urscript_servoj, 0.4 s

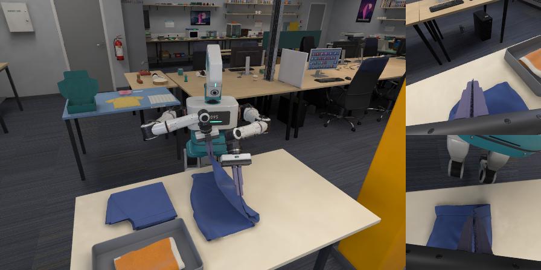R joints 94 30 -73 120 -78 94 -90, 336 -45 889, 1 17 -99, -4 98 17, 5. L joints 98 2 -85 52 -121 72 -126, 739 17 953, 70 0 -72, 0 -100 0, 3. Torso joints 216. Base. Camera 1503 -235 1635, -88 11 -46, 12 99 1
servoj([1.6462, 0.5216, -1.2828, 2.0959, -1.3597, 1.6456, -1.5672]) # right
rq_move(244) # right
servoj([1.7180, 0.0404, -1.4792, 0.9137, -2.1165, 1.2489, -2.2073]) # left
rq_move(249) # left
set_torso([0.216])
set_base([0.000, 0.000, 0.0000])

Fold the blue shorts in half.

servoj([1.6463, 0.4897, -1.2863, 2.0756, -1.3634, 1.6450, -1.5826]) # right
rq_move(247) # right
servoj([1.7199, 0.0969, -1.4844, 0.9817, -2.1224, 1.2686, -2.1734]) # left
rq_move(254) # left
set_base([0.002, 0.000, -0.0350])
